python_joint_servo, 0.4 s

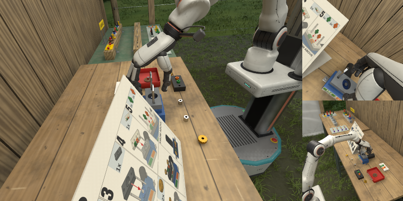R joints -22 26 81 -36 48 27, 746 234 120, -1 0 -100, 100 -7 -1, 72, tips 22 20 177, 30 113 178, 6 113 178, -18 113 173, -40 116 155. Torso joints 432. Camera 825 693 439, -12 -77 -63, -98 20 -6
arm.servo_j([-0.381, 0.461, 1.420, -0.627, 0.832, 0.472])
arm.gripper.move(0.072)
arm.move_thumb(0.022, 0.020, 0.177)
arm.move_index(0.030, 0.113, 0.178)
arm.move_middle(0.006, 0.113, 0.178)
arm.move_ring(-0.018, 0.113, 0.173)
arm.move_little(-0.040, 0.116, 0.155)
torso.move(0.432)

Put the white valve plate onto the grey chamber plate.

arm.servo_j([-0.353, 0.443, 1.246, -0.600, 1.035, 0.278])
arm.move_thumb(0.022, 0.019, 0.177)
arm.move_little(-0.040, 0.117, 0.155)
